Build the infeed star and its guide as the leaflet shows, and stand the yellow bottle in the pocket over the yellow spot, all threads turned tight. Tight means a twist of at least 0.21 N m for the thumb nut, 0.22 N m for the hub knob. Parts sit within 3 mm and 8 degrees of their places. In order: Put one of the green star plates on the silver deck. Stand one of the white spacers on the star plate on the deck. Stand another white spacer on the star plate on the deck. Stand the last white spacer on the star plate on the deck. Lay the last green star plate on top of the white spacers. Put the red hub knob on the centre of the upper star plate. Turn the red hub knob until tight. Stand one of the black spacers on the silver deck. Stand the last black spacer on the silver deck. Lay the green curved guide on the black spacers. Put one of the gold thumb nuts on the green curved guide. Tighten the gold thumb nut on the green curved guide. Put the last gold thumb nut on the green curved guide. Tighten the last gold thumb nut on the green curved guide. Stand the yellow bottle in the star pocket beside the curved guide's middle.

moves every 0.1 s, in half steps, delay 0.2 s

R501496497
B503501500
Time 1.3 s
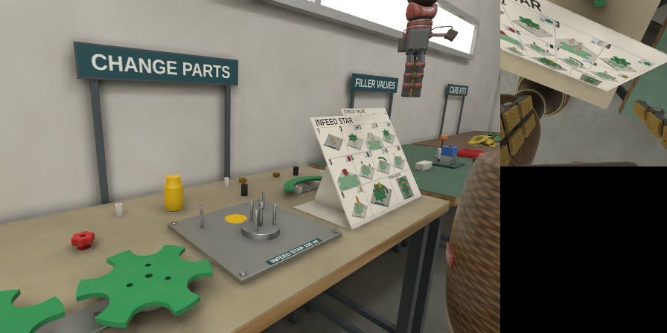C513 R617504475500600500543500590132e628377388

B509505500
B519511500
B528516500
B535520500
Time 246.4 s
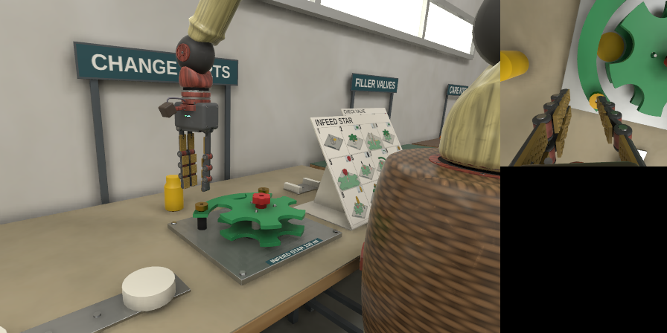C513 R469553420499600500585501447042e530404386

R450476590501456502500
R454482582503460501500
R460494572503466501500
R472510550503476501500
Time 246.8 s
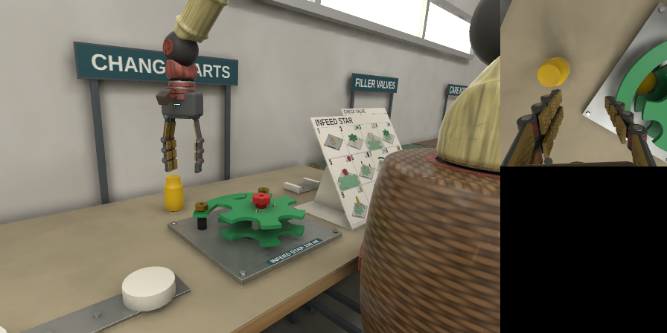C513 R457548439500600499597500477062e526409394

R483520529501486502500
R496516509501492502500
hold
hold
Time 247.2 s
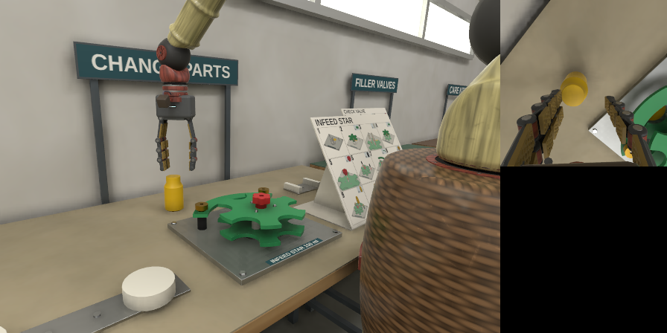C513 R452551449500600500600500492062e521416400

hold
hold
R500498500
R500498500
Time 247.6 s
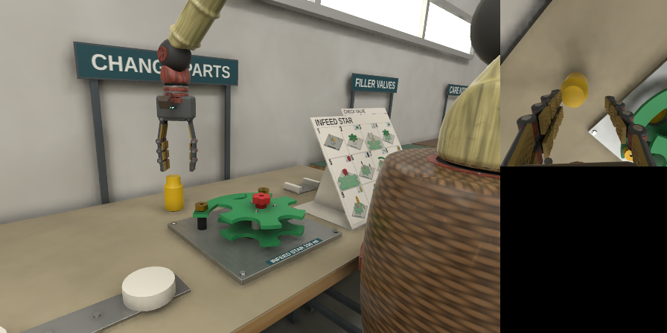C513 R452551449499600500600501493062e521417401

R499498498
hold
hold
hold
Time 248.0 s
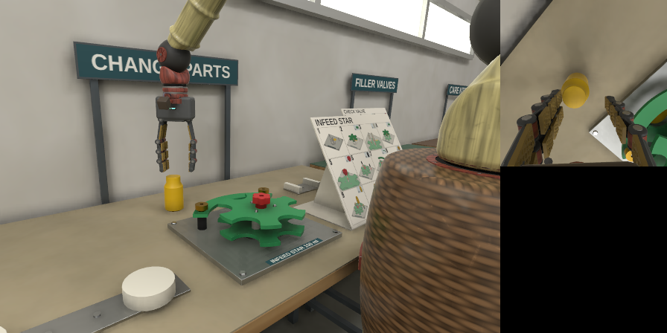C513 R452552449499600500600501493062e521417401

R494500501
R484506505
R483516506
R486524504499500498500
R494524501
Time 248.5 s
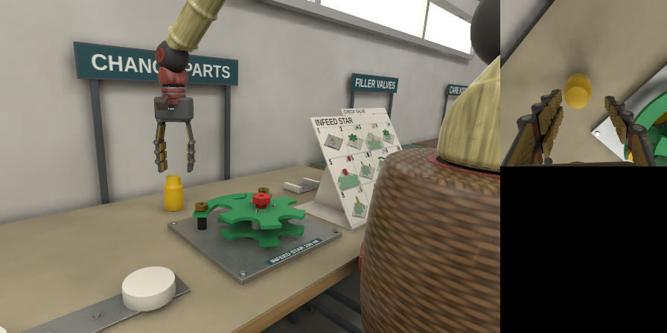C513 R450552449499600500600501493062e520419401

R500520500500500500481
R502514499
R503508498
R502504499
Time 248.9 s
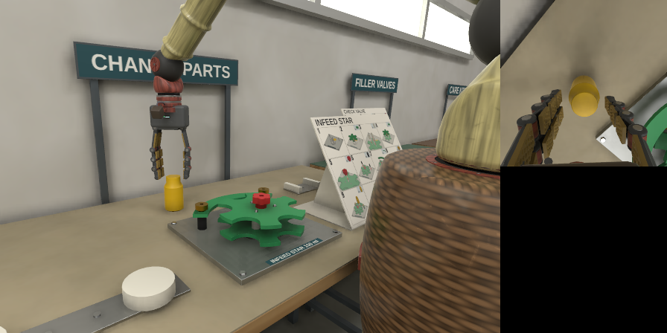C513 R448558450500600500600500493062e517423403

hold
hold
R502496499500500500476
hold
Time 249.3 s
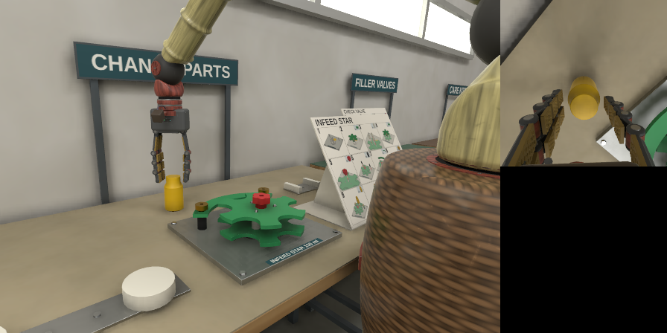C513 R448559450500600500600500493059e516424403

hold
hold
hold
hold
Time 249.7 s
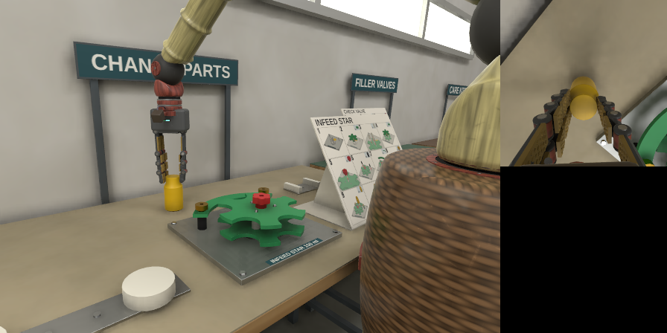C513 R448559450500600500600500493037e516424403

R502496499500500500490
hold
R503494498
hold
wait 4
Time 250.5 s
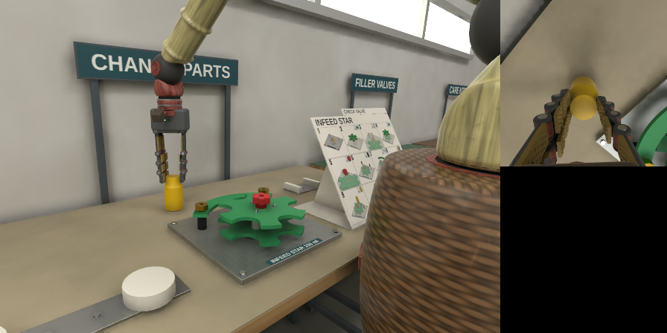C513 R448559450500600500600500493037e517424403

R510468496501494502500
R521442489501486502500
R548422475501472502500
R578424459499462498500
R596432450499454498500
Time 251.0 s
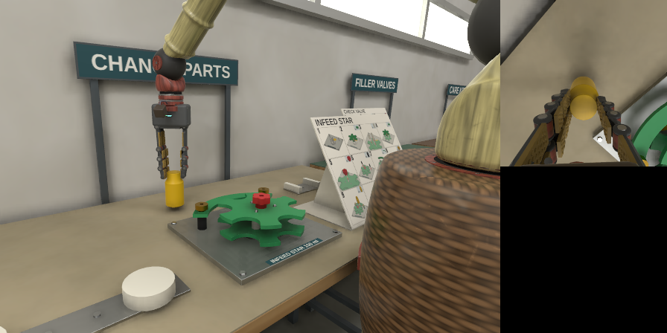C513 R449554449499600501600501498037e519419401

R606442447499448498500
R611456443499446498500
R609462445499448498500
R606472447498454497500
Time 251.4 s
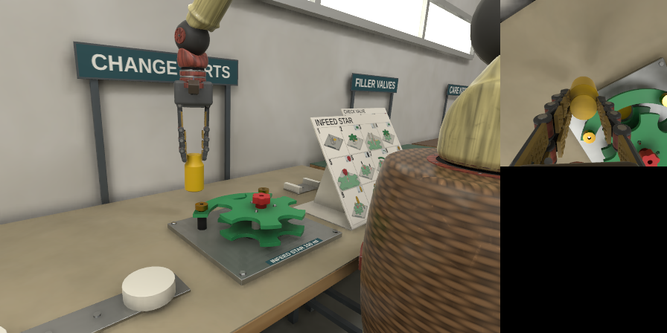C513 R467541440499600501596501528037e533402393

R594482454498462497500
R566504466499474498500
R538520481499484498500
R516520492499492498500
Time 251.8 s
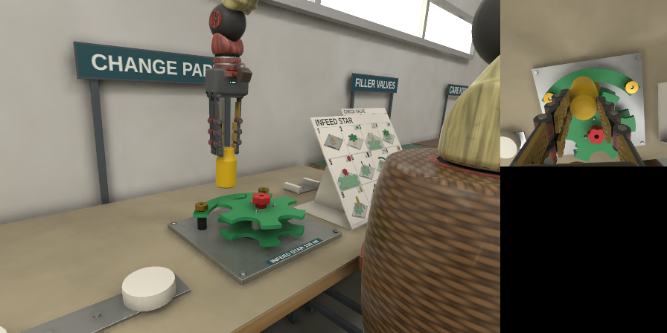C513 R488535429499600501582501558037e548391384

hold
hold
hold
hold
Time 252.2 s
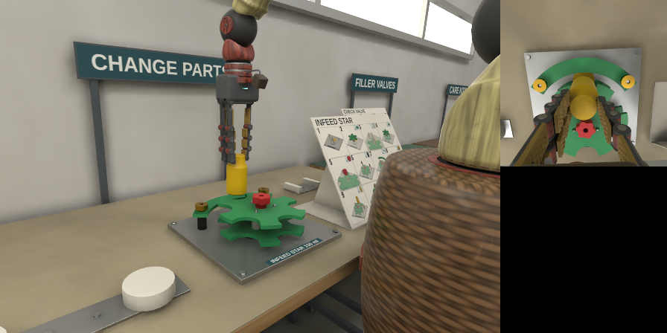C513 R493539427499600500577500564037e549391384

hold
R501500502
R499504503
R501506502
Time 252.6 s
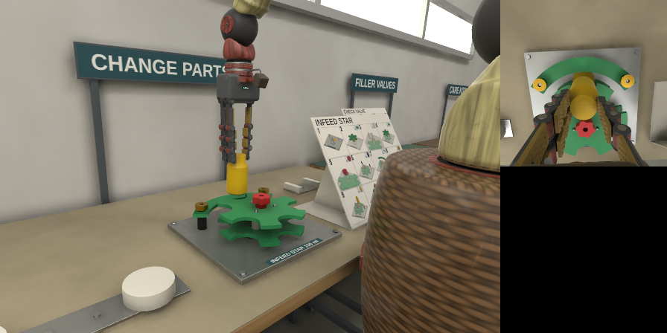C513 R493538427499600500577500564037e550391384

R501508502
R503508501
R502508499
R503506498
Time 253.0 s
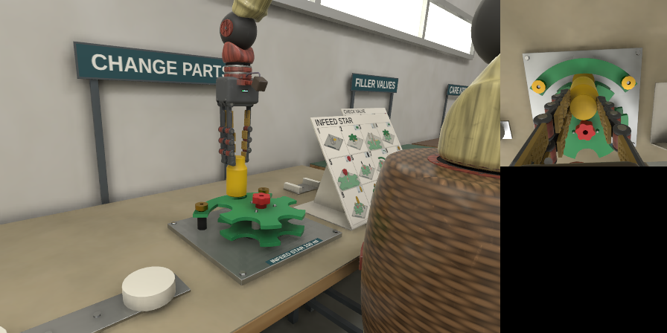C513 R493540428499600500577500564037e548392385

R503508498
R503508498
R502508499
R502508499
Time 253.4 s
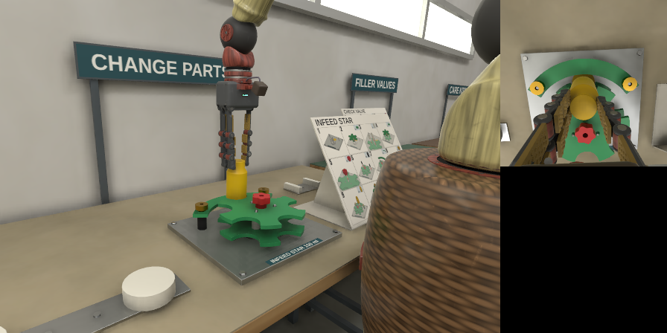C513 R493543428499600500577500564037e547393385

R502508499
R502506499
R502506499
R502506499
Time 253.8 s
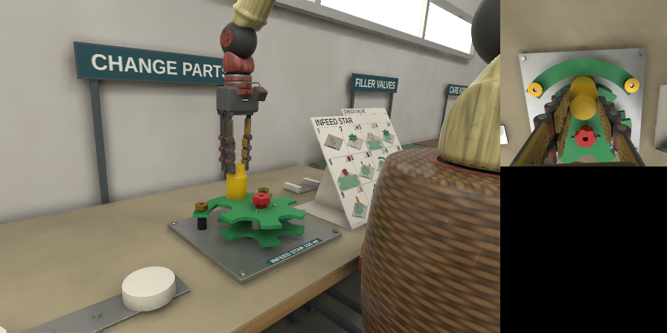C513 R493545428499600500577500564037e546395386

R503508501
R503508501
R502508499
R502508499
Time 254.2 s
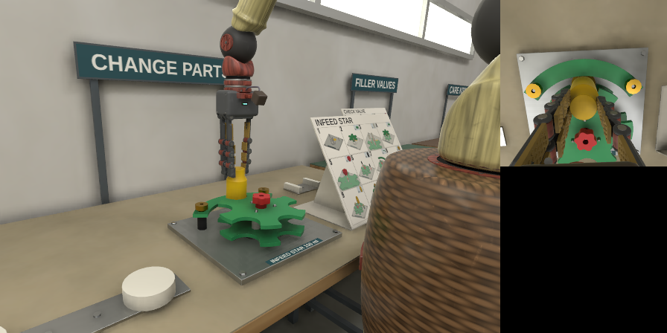C513 R493547428499600500577500564037e545396387

R502508499
R502508499
R502506499
R502506499
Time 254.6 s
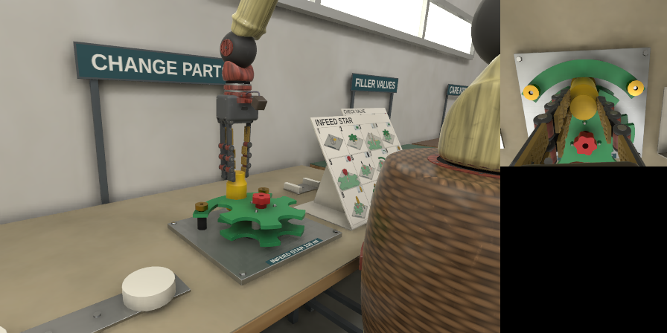C513 R493550428499600500577500564037e544397388

R502506499
R502508499
R502508499
R503508501
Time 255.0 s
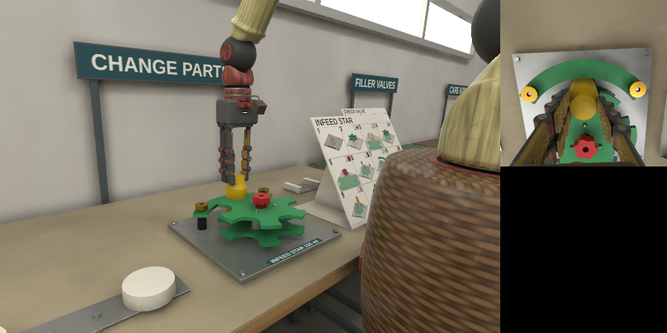C513 R493552428499600500577500564037e543398389

R503508501
R503506498
R503502498
R502500499
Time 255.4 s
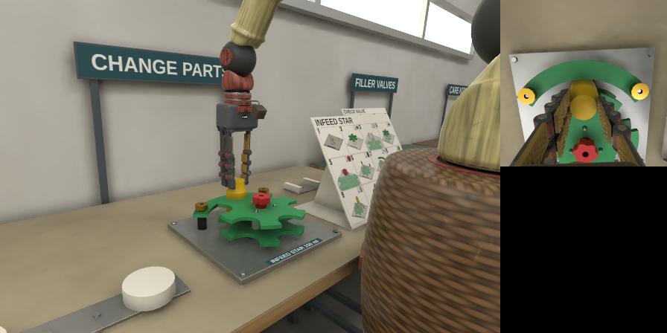C513 R493555428499600500577500564037e542400390

R502502499
hold
hold
hold
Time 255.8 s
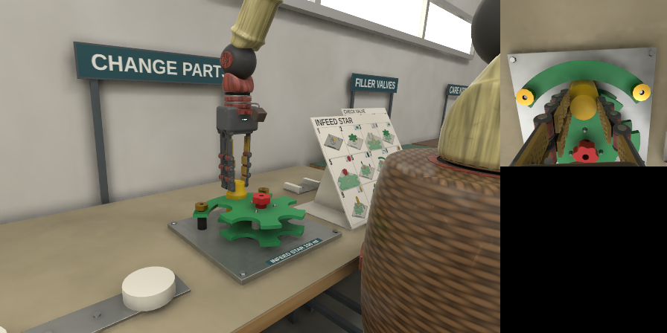C513 R493556428499600500577500564037e541401391

R502498499500500500517
hold
hold
hold
hold
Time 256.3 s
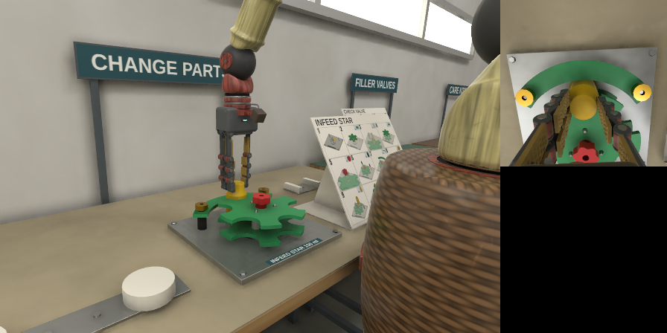C513 R492556428500600500577500564040e541401391

hold
hold
hold
R503474498
R503450498500500500540
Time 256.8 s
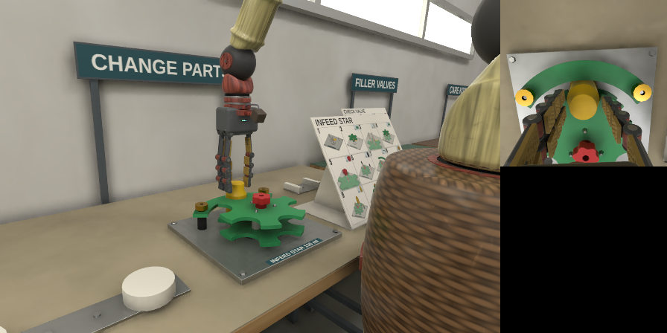C513 R492557428499600500577500564054e541401391

R509424495500500500540
R517414490500500500540
R530410479500500500540
R539418469500500500540
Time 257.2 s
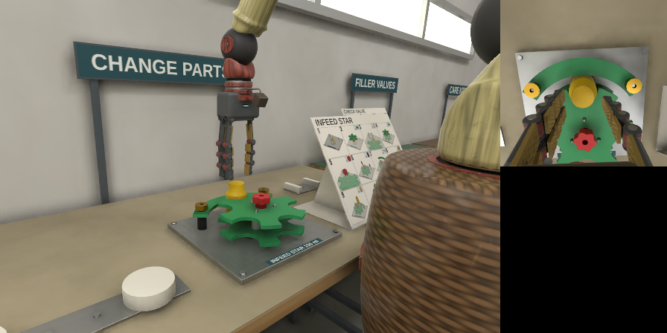C513 R493546427499600500577500564055e545396387

R550436462499500498540
R550454462499500498540
R540470470499500498540
R527480479499500498540
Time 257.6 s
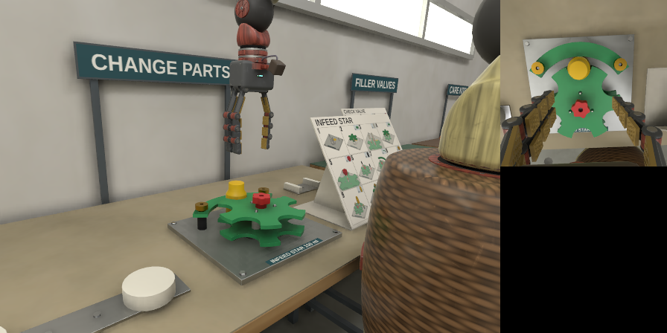C513 R502531421499600501577500564087e558386377

R514490489
R507496496
hold
hold
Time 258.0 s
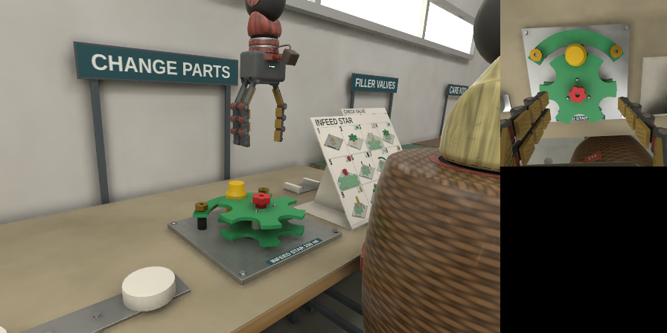C513 R506528417499600501577500564101e564382372

hold
hold
hold
hold
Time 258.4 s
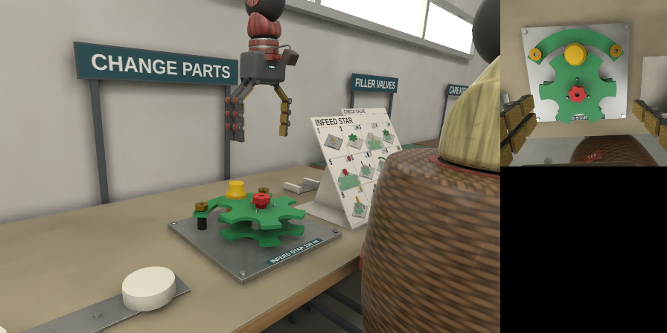C513 R507528417500600500577500564131e564382372

hold
hold
R503498501
hold
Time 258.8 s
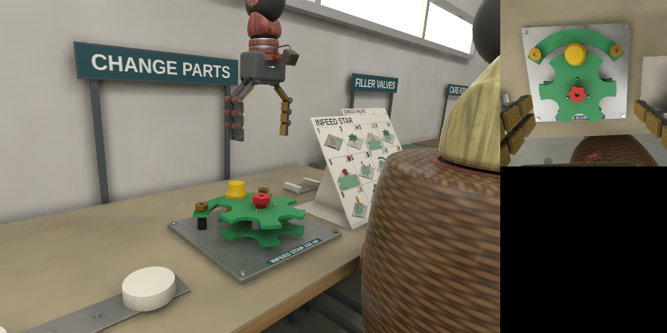C513 R506528417500600500577500564131e564382372

hold
hold
hold
hold
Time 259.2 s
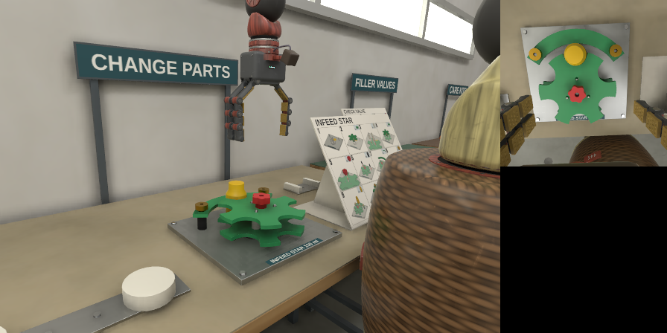C513 R507528417500600500577500564131e564382373

done
